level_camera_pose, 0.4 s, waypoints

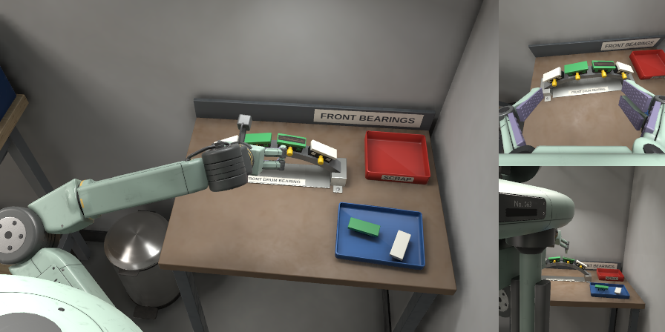R -21 776 685, 18 66 73, 97 0 -23, 120. Camera 1837, -3 77 64, 100 4 0
R495694421518566573597500477120

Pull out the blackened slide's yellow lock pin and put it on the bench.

R501699424513581558598498479069
